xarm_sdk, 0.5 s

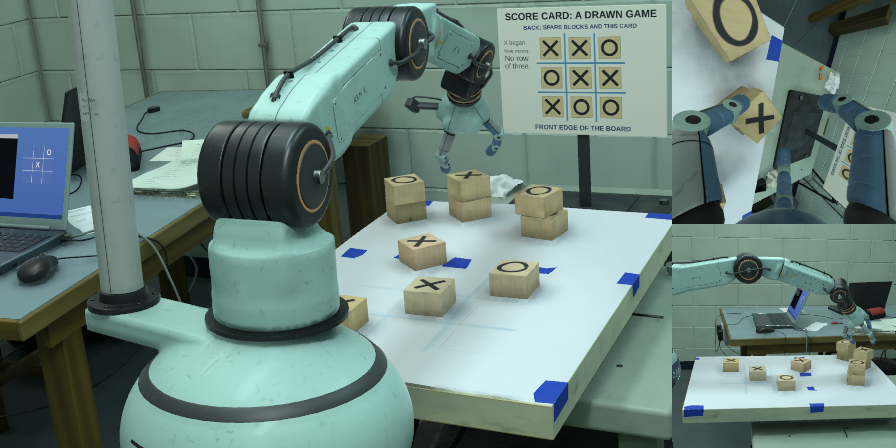R 799 268 128, 47 39 -79, 88 -13 46, 87, tips 0 -51 147, 45 25 147, -45 26 147. Base. Camera -882 -836 657, 73 61 -31, 62 -78 -10
arm.set_servo_cartesian([798.9, 267.8, 127.7, 149.7, -24.0, 95.0])
arm.set_gripper_position(521)
arm.move_thumb(0.0, -51.3, 146.7)
arm.move_index(45.0, 25.4, 146.6)
arm.move_middle(-44.8, 25.9, 146.5)
base.move(0.0, 0.0, 0.0)

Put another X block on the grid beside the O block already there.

arm.set_servo_cartesian([805.2, 272.9, 81.0, 149.8, -24.0, 95.6])
arm.set_gripper_position(523)
arm.move_thumb(0.0, -51.1, 146.8)
arm.move_index(45.2, 25.5, 146.6)
arm.move_middle(-44.7, 25.9, 146.6)
base.move(-0.2, -0.1, 0.0)
